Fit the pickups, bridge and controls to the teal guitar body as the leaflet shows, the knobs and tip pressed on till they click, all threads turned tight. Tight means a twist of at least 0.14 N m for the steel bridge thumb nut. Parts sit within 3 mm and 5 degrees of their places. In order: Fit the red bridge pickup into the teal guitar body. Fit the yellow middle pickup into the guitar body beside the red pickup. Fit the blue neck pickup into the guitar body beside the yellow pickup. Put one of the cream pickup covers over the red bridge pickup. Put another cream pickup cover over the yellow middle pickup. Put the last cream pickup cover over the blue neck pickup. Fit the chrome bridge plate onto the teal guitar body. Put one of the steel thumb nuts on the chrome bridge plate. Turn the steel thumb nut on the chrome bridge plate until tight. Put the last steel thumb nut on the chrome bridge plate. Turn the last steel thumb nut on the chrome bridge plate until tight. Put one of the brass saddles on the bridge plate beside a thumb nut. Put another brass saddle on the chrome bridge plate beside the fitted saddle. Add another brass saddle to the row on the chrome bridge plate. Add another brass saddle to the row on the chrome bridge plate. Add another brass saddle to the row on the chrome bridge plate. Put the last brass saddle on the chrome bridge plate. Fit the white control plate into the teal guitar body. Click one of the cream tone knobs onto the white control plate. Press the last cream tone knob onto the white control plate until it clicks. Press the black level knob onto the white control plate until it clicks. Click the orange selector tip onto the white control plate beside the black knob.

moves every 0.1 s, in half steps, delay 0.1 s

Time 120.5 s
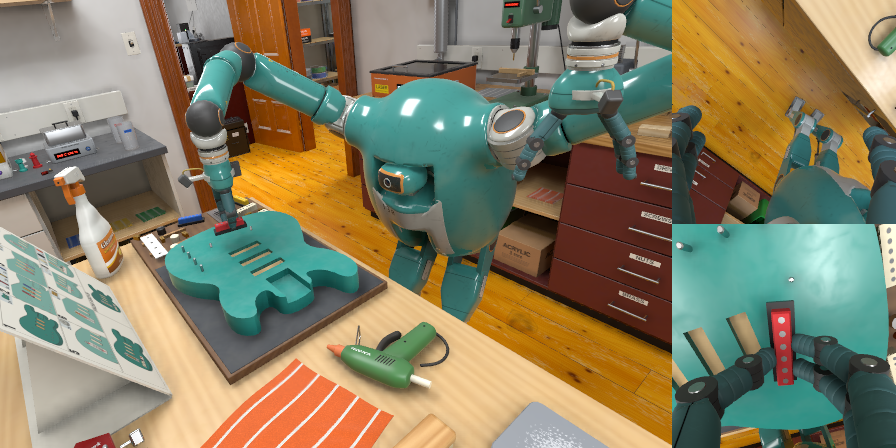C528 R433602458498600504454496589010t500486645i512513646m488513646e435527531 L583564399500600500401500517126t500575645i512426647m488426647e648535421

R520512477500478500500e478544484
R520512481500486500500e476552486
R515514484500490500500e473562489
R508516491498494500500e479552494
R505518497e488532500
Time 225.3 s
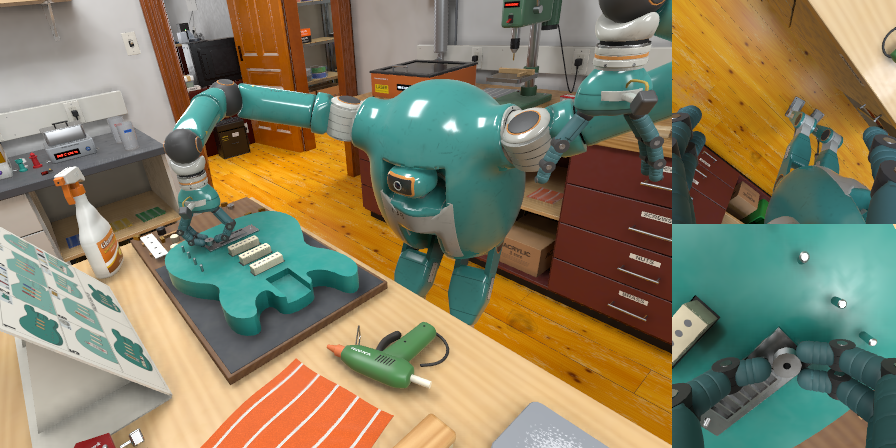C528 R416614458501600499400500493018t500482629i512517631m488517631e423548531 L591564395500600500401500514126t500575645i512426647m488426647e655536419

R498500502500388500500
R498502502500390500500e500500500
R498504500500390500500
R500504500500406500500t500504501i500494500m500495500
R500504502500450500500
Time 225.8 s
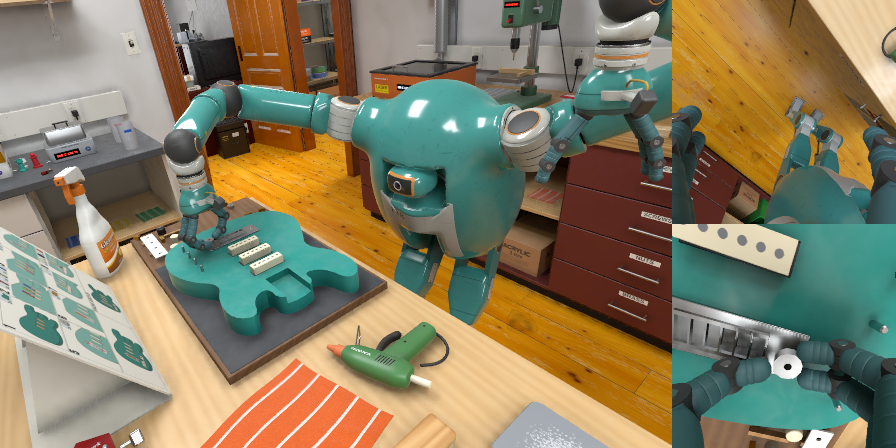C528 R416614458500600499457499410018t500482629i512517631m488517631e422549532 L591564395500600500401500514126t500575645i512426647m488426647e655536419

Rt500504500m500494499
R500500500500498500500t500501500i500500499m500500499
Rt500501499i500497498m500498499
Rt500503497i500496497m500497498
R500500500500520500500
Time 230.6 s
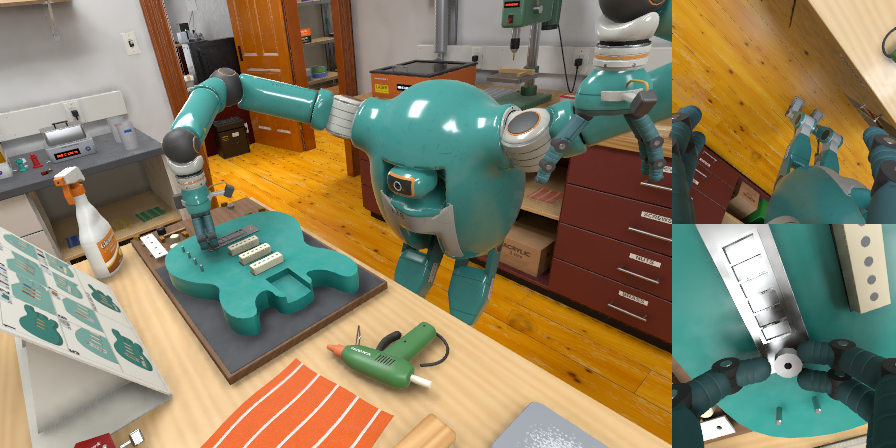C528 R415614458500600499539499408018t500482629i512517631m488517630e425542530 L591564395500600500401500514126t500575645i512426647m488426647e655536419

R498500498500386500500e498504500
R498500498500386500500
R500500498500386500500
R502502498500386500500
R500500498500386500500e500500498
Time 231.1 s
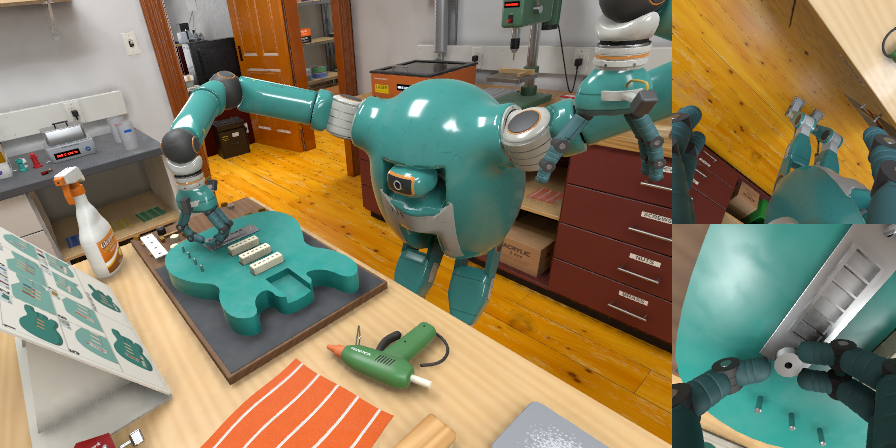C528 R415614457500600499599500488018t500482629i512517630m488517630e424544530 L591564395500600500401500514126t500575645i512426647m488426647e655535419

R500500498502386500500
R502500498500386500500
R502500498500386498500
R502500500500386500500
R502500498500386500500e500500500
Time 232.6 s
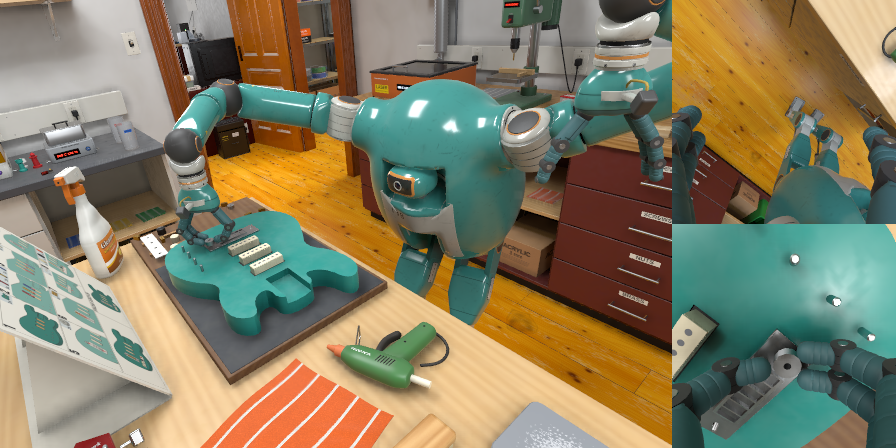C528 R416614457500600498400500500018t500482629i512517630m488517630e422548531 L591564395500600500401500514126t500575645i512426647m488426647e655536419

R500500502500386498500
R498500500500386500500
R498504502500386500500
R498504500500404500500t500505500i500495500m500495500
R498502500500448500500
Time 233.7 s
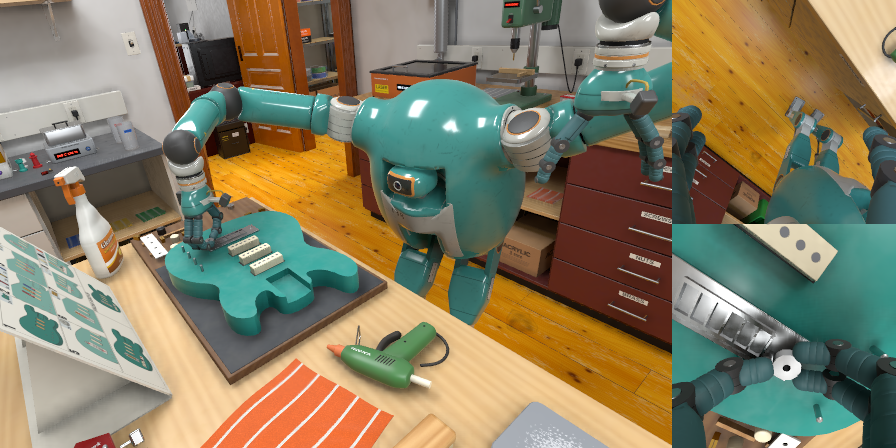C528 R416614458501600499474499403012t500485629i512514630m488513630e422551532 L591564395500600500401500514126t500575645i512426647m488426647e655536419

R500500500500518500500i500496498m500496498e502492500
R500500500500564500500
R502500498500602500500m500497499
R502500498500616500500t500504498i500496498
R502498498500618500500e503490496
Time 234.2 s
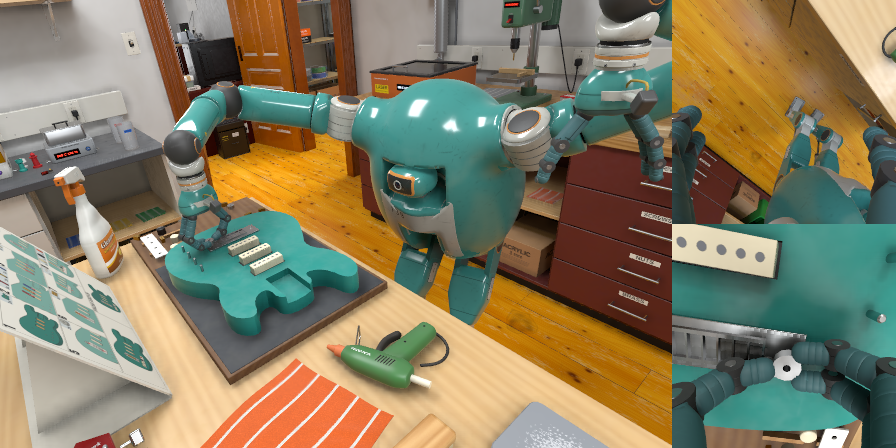C528 R416614458501600499428500431011t500485629i512514630m488512630e422550532 L591564395500600500401500514126t500575645i512426647m488426647e655535419

R500498498500618500500
R500498498500618502500
R500500498500618502500
R500498498500618500500e503490494
R498498498500620500500
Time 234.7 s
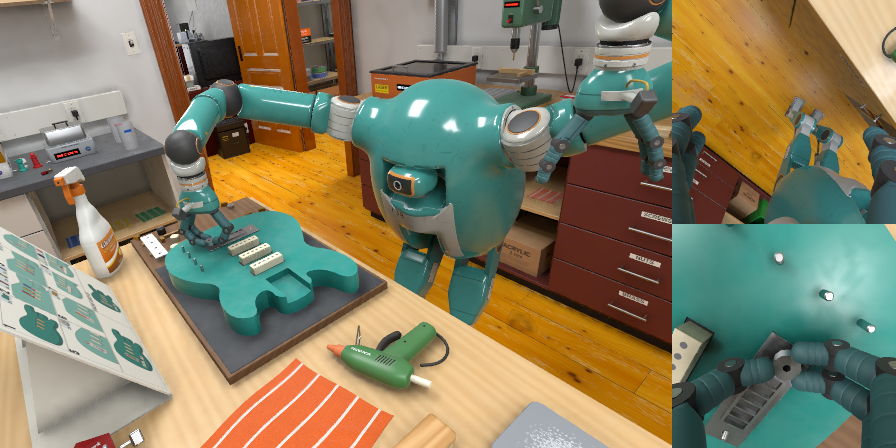C528 R416615457500600499406501535011t500485629i512513630m488512630e422548531 L591564395500600500401500514126t500575645i512426647m488426647e655535419

R498498498500618500500
R498498498500618500500
R498498498500618500500e503490496
R496498499500618500500
R496498499500618502500
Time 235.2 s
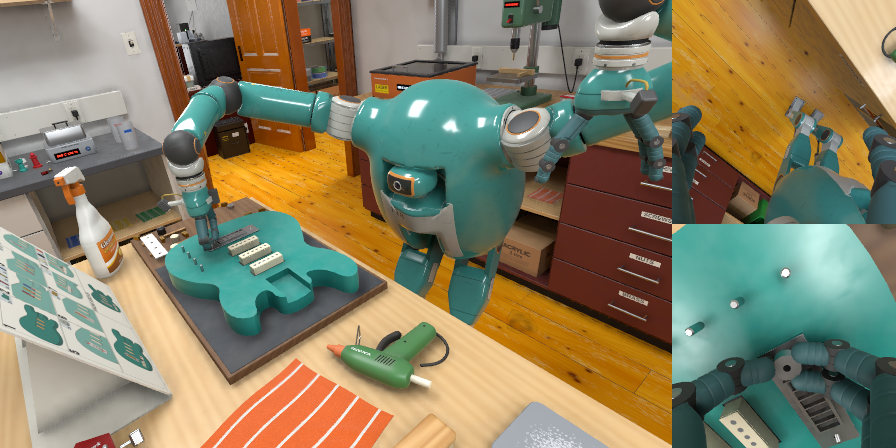C528 R416614456501600499491501600011t500485629i512513630m488513630e423547530 L591564395500600499401500514126t500575645i512426647m488426647e655536419

R498500500500618502500
R498498502500618500500e502492498
R498498502500618500500
R498498502500618500500
R498498502500618500500e504488499
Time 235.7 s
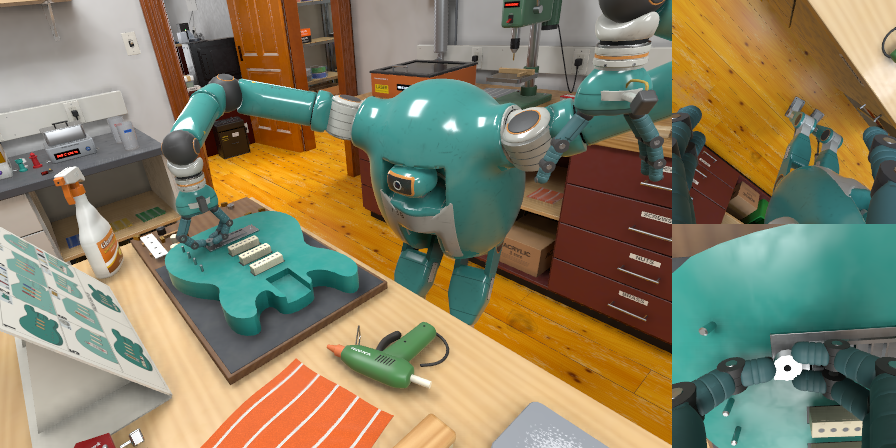C528 R415614457500600499586501552011t500486629i512513630m488513630e423545530 L591564395500600500401500514126t500575645i512426647m488426647e655535419

R498498502500618500500
R500498502500618500500m500496498
R500498502500618500500
R500498502500618500500
R500498502500618500500e504488499
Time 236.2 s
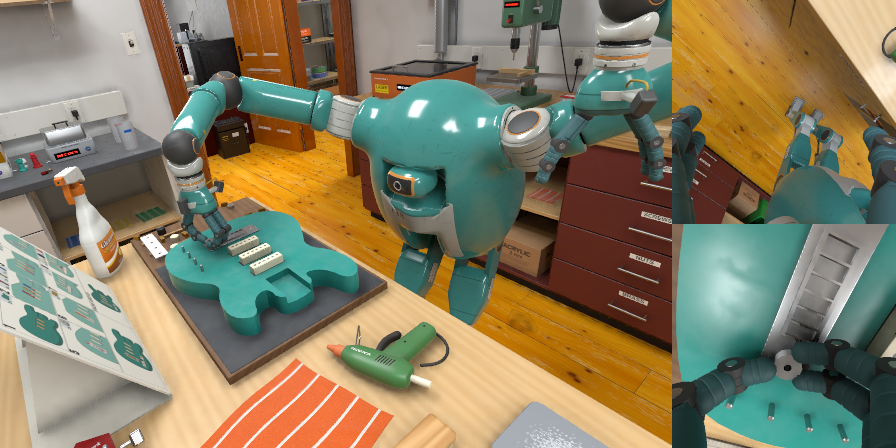C528 R415615457501600499584499445011t500486629i512514630m488513630e424543530 L591564395500600500401500514126t500575645i512426647m488426647e655536419

R500498502500618500500
R500498500500600502500
R500498500500554500500
R498498500500516500500
hold
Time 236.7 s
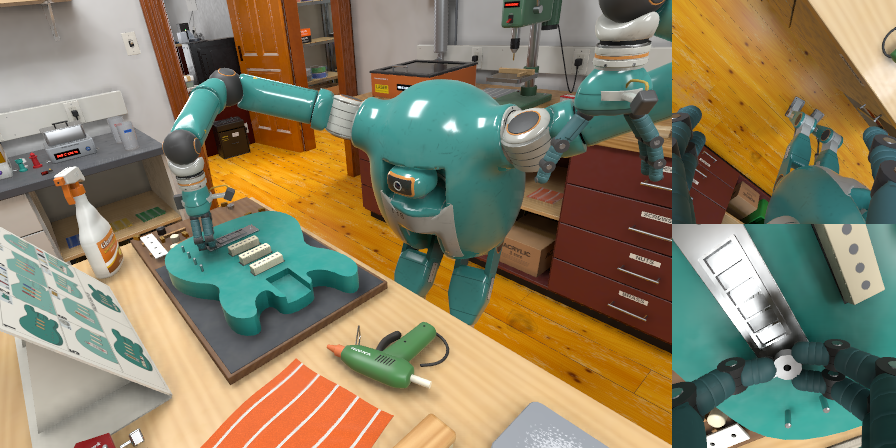C528 R416615458501600499519499402011t500486629i512514630m488513630e425541530 L591564395500600500401500514126t500575645i512426647m488426647e655536419

hold
Rt500502500i500497499m500497499
Rt500501500i500499500m500499500
Rt500499500i500501500m500501500
Rt500497500i500503500m500503500
Rt500497499
hold
Ri500501499
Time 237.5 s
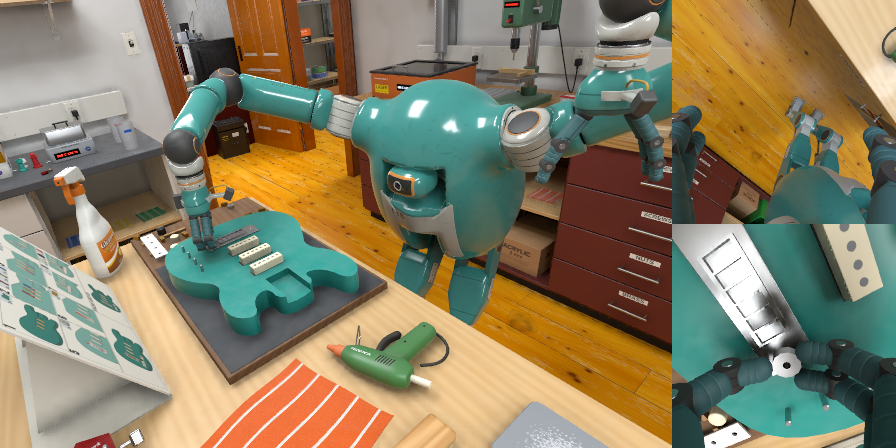C528 R415614457500600499519499402017t500482629i512517631m488515631e425541530 L591564395500600500401500514126t500575645i512426647m488426647e655536419

hold
R502500500500494500500
R500498500500480500500
R500496500500456500500m500501499
R498498500500422498500t500500501m500501500
R498500498500396498500e498504498
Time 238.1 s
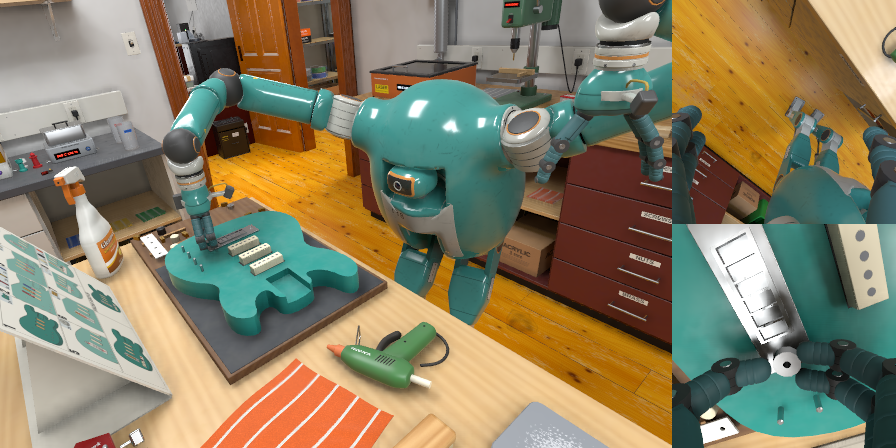C528 R415614457500600499536499407018t500482628i512517630m488516631e425542530 L591564395500600500401500514126t500575645i512426647m488426647e655536419

R498500498500386500500m500501500
R500500498500384500500
R500502498500384500500
R500500498500384500500e500500498
R500500498500384500500
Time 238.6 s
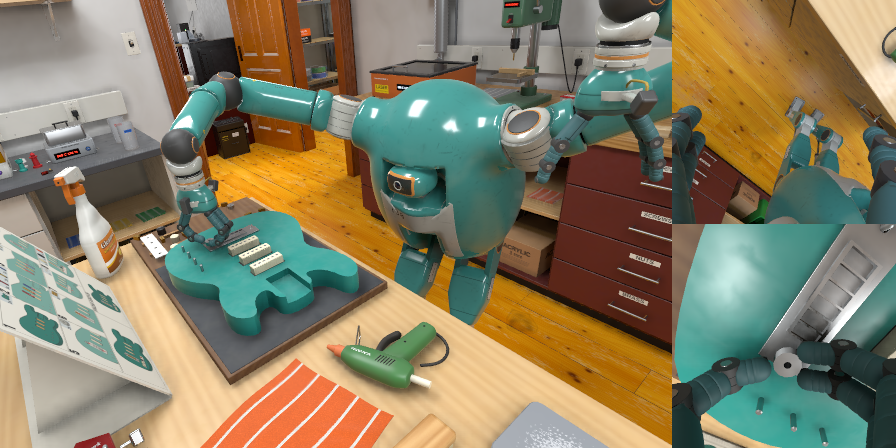C528 R415614457501600499599499485018t500482629i512517630m488517630e424544530 L591564395500600500401500514126t500575645i512426647m488426647e655536419

R503498496500386500500
R502500498500386500500
R502502500500386500500
R502500500500384500500e500500500
R502500500500384500500
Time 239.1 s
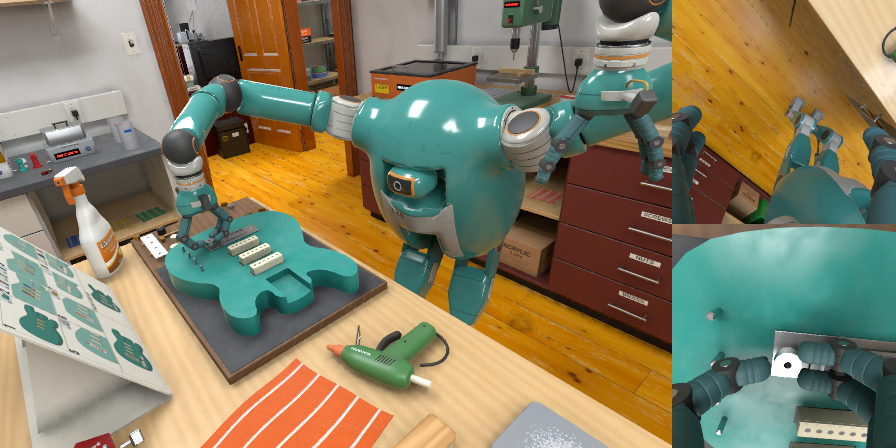C528 R416614456500600499559501580018t500482629i512517630m488517630e423546530 L591564395500600500401500514126t500575645i512426647m488426647e655536419

R502498498500384500500
R502500500500386500500
R502500500500386500500
R502502502500384500500e499502504
R502500502500384500500
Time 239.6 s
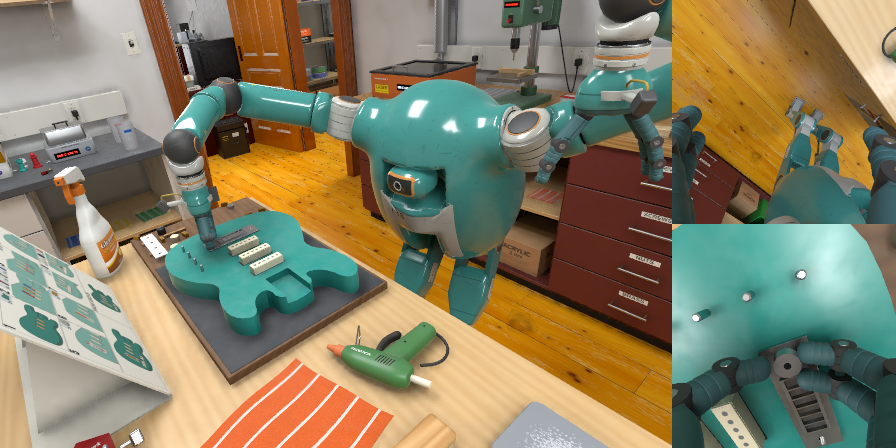C528 R416614456500600499455501589018t500482629i512517630m488517630e423547530 L591564395500600500401500514126t500575645i512426647m488426647e655536419

R502500502500386500500
R500502502500386500500
R498500502500384500500e500500500
R500500502500384500500
R500498502500386500500
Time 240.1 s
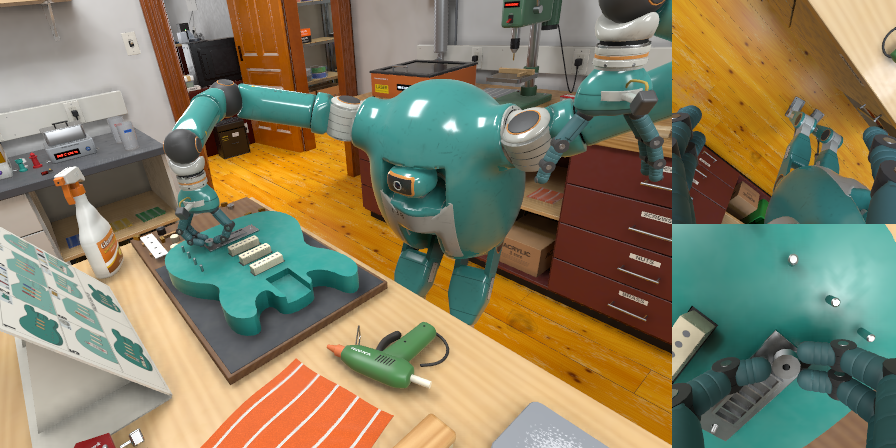C528 R416614457500600499400500501018t500482629i512517630m488517630e423548531 L591564395500600500401500514126t500575645i512426647m488426647e655536419

R500500502502386500500
R498502502502386498500
R498504500500384498500e500502502
R498504500498402500500t500505500i500496500m500495500
R500502500500448500500
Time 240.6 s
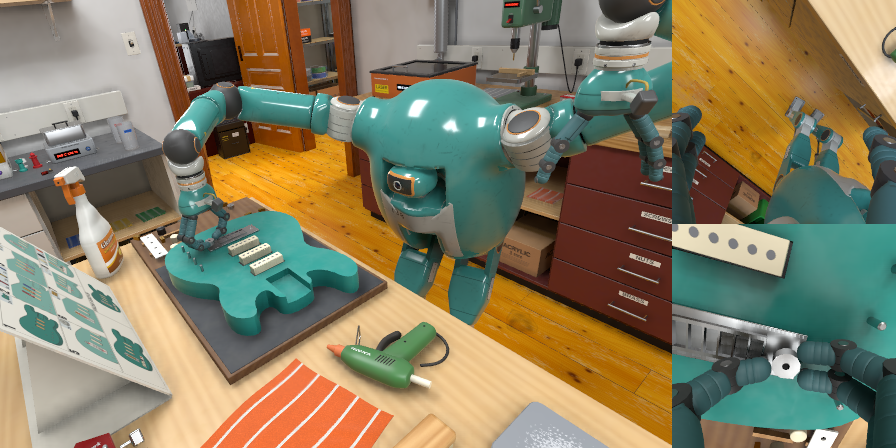C528 R416614457501600499453499412018t500482629i512517630m488517630e422550531 L591564395500600500401500514126t500575645i512426647m488426647e655536419

Rt500499500i500496500m500495500
R500500498500498500500t500500499i500499500m500500499
Rt500502498i500499499m500499499
Rt500505497i500498498m500498498
R500500500500520500500t500506497i500497498
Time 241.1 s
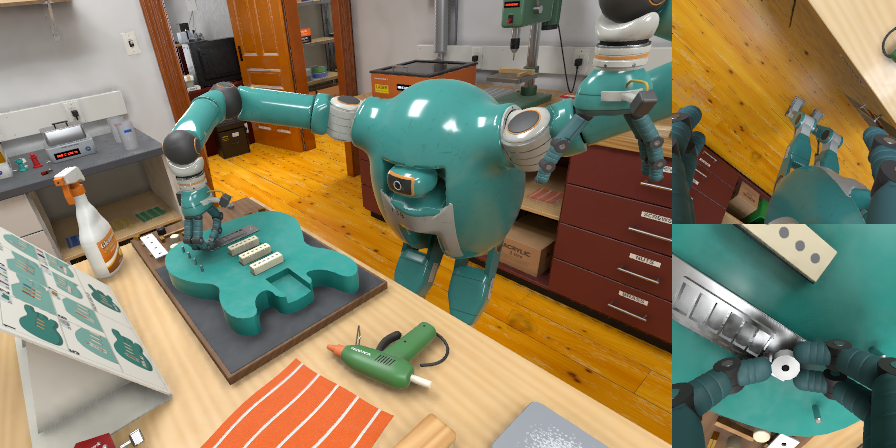C528 R416614457500600499475499403014t500483629i512515630m488514630e422550531 L591564395500600500401500514126t500575645i512426647m488426647e655535419

R500500500500564500500m500496499
R502498498500602500500t500505498
R502498498500616502500i500497499m500497499e503490496
R500498498500618502500
R501498496500618500500m500497499
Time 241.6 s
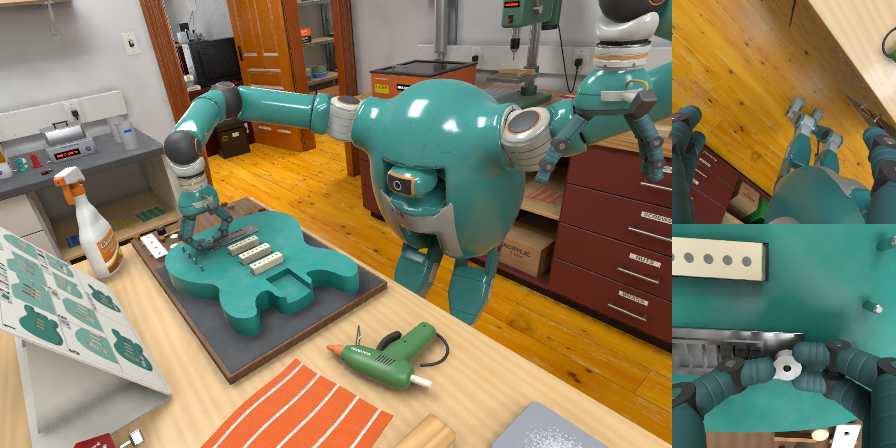C528 R416615457500600499421499439011t500485629i512514630m488513630e422549531 L591564395500600500401500514126t500575645i512426647m488426647e655536419

R501498496500618500500
R500498498500618500500e503490496
R498498498500618500500
R498498498500618500500
R498498498500618502500t500505498i500496498m500496498
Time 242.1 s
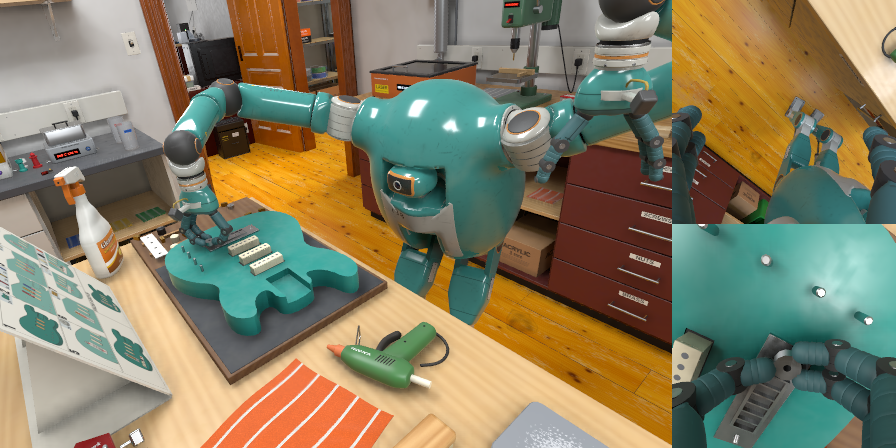C528 R416615457501600499410501545011t500486629i512514630m488513631e423548530 L591564395500600500401500514126t500575645i512426647m488426647e655536419

R498498498500618502500e503490494
R498498498500618500500
R498498500500618500500
R498498500500618500500
R498498500500618500500e502492498
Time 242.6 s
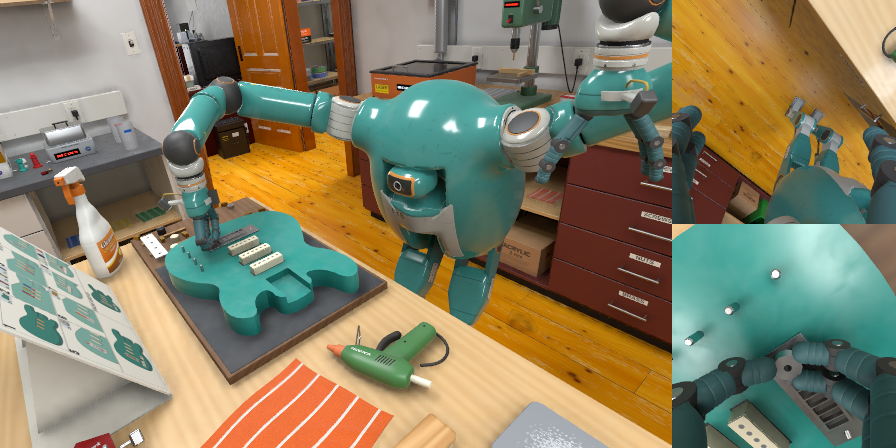C528 R416615456501600499501501600011t500486629i512514631m488513631e423547530 L591564395500600500401500514126t500575645i512426647m488426647e655536419

R498498500500618502500
R498498502500618502500
R498498502500618500500e504488499
R498498502500618500500
R500498502500620500500
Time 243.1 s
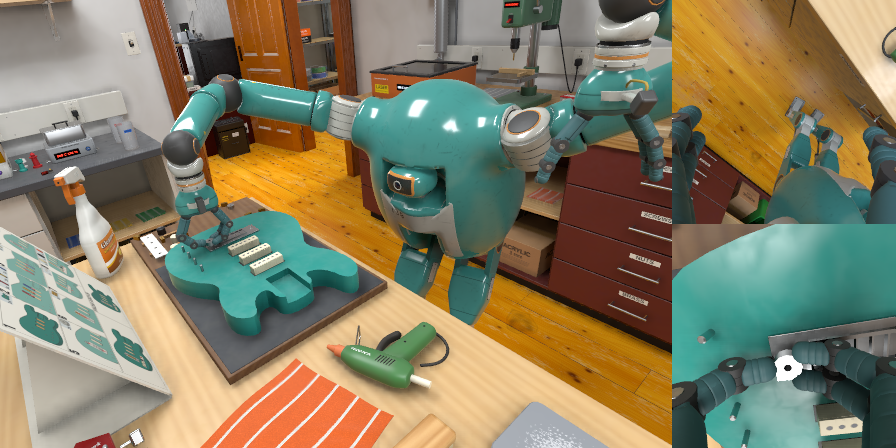C528 R415615457500600499590500543010t500486629i512514631m488513631e424544530 L591564395500600500401500514126t500575645i512426647m488426647e655536419

R500498502500618500500
R500498502500618500500
R500498500500618500500e504488499
R500498500500618500500t500503499i500495497m500495497
R500498500500618502500
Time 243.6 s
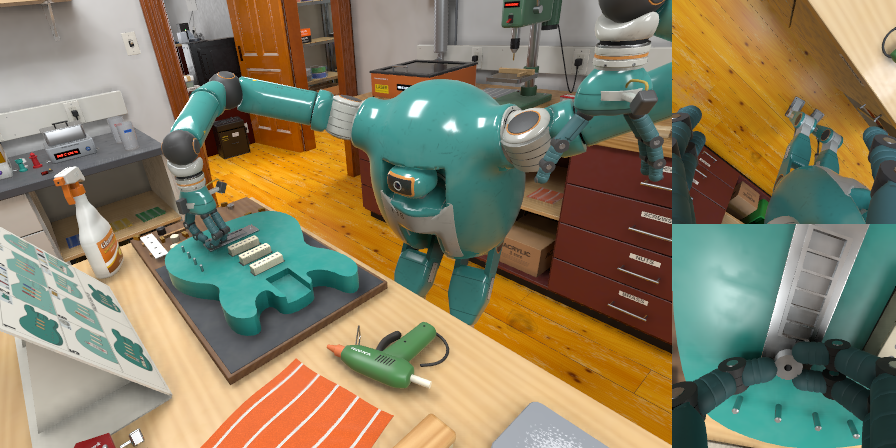C528 R415615457501600499577499437010t500486629i512514631m488513631e424543530 L591564396500600500401500514126t500575645i512426647m488426647e655536419

R500498500500600502500
R500496500500554500500
hold
Ri500496498m500496498
Ri500496497
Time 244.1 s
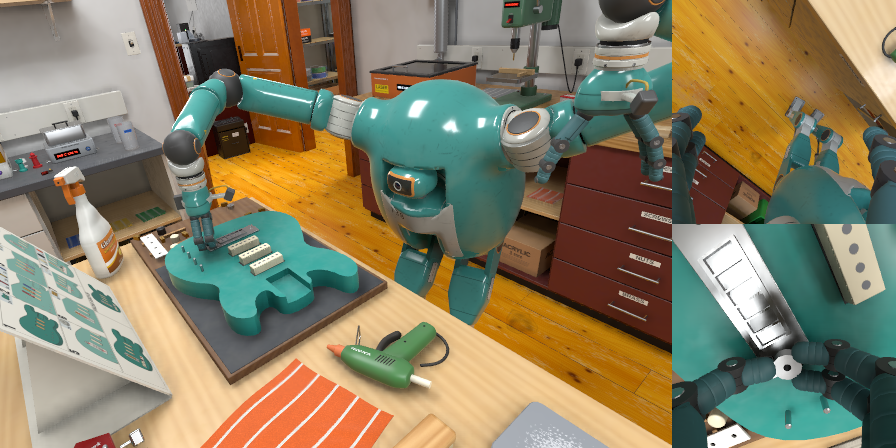C528 R416615458500600499520499402010t500486630i512514631m488513631e425542530 L591564395500600500401500514126t500575645i512426647m488426647e655536419

Rt500502499i500497499m500497499
Rt500501500i500499500m500499500
Rt500499500i500501500m500501500
Rt500497500i500503500m500503500
Ri500503499m500503499
hold
R500502500
Rt500499500m500501500
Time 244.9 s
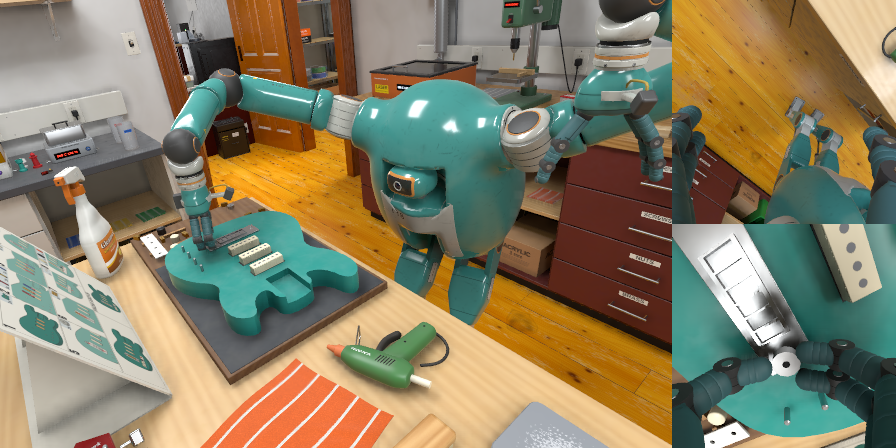C528 R416614457500600499520499402017t500483630i512517631m488516631e425542530 L591564395500600500401500514126t500575645i512426647m488426647e655536419

R500500500500494500500
R500498500500480500500
R500498500500456500500e502494500
R498498500500422500500
R498498498500396500500
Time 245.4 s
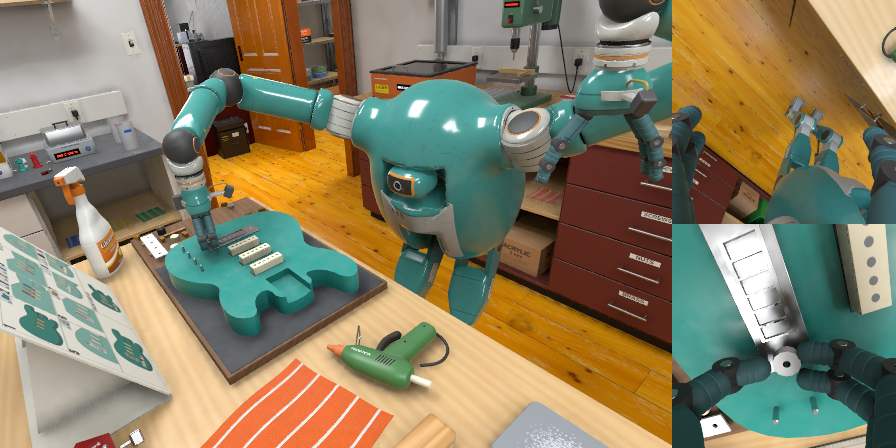C528 R415614457500600499544499410018t500482630i512517630m488517631e425542530 L591564395500600500401500514126t500575645i512426647m488426647e655536419

R498502500500388498500
R500502498502386500500
R500500498500384500500e498504498
R500500498500384500500
R500500498500386500500
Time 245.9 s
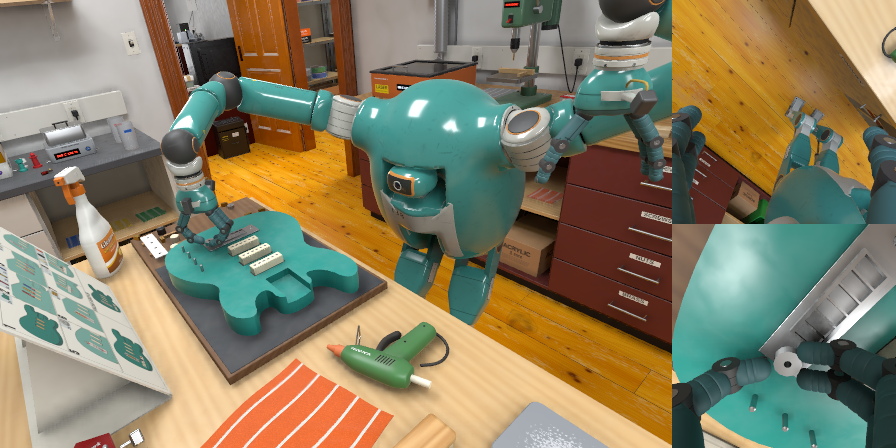C528 R415614457500600499600500496018t500482630i512517631m488517631e424544530 L591564395500600500401500514126t500575645i512426647m488426647e655536419

R502502498500386500500
R502500498500384500500e500500498
R502500498500384500500
R502498498500386500500
R502500500500386500500
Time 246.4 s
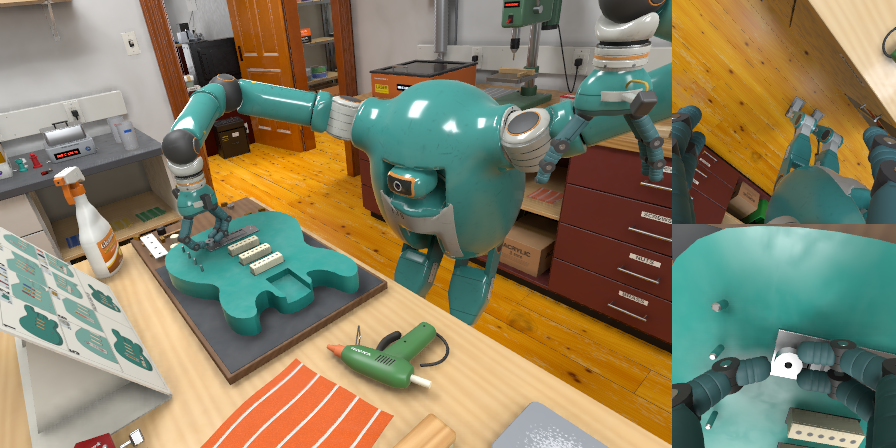C528 R416614456500600498549501587018t500482630i512517631m488517631e424545530 L591564395500600500401500514126t500575645i512426647m488426647e655536419

R502502500502386500500
R502500500502384500500e500500500
R502500500500384498500
R502500500500386498500
R500502502500386500500
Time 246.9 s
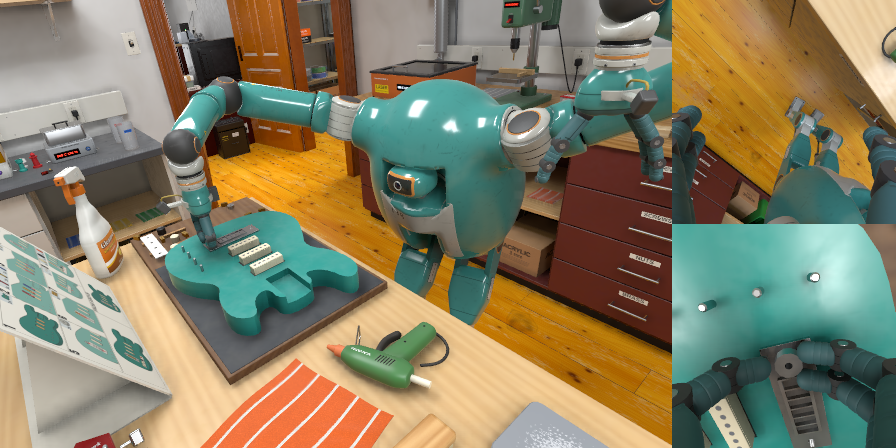C528 R416614456501600499445501584018t500482630i512517631m488517631e423547530 L591564395500600500401500514126t500575645i512426647m488426647e655536419

R500500502500386500500
R502498502500386500500e499502504
R502500502500384500500
R500500502500384498500
R497502504500386498500e500502502
